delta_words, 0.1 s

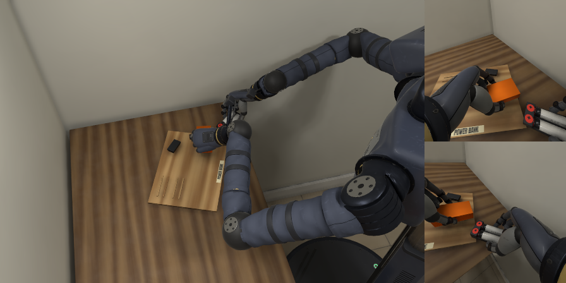R 52 1137 1012, -25 92 -30, -77 0 64, 25, tips 16 19 124, 15 73 125, 6 45 63, -11 43 56, -22 42 51. L -42 1134 919, -2 87 50, 100 0 5, 29, tips 15 -16 124, 15 -74 125, 6 -45 63, -10 -42 56, -22 -42 51. Base. Camera 1192, -1 78 63, 100 1 0

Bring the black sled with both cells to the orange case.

R left 8 down 14 near 3 tipaway 0 close 15t501520495i503479495m500500500r500500500l501499500 L left 1 up 1 cw 9 close 15t502477496i503523495m500500500r500500500l500500500 B500500500
